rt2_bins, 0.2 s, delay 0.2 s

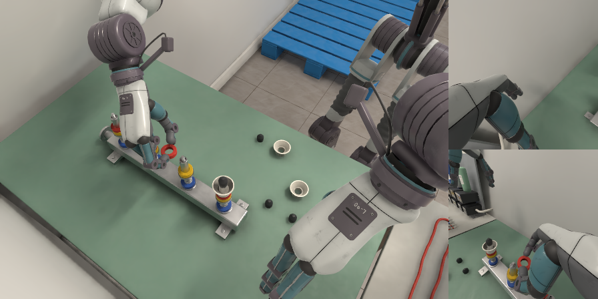R 747 -114 193, -25 33 -91, 79 61 0, 15, tips 25 33 133, 26 81 136, 9 56 82. L 730 242 323, 0 0 -100, -100 0 0, 119, tips 21 13 152, 30 -130 154, 6 -130 154. Base. Camera 900 271 794, -35 -43 -83, -77 64 -2

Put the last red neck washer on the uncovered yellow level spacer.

0 122 136 126 128 128 128 255 128 128 128 128 128 128 128 128 128 128 128 128 128 128 128 0 128 128 128 128 128 128 128 128 128 128 128 128
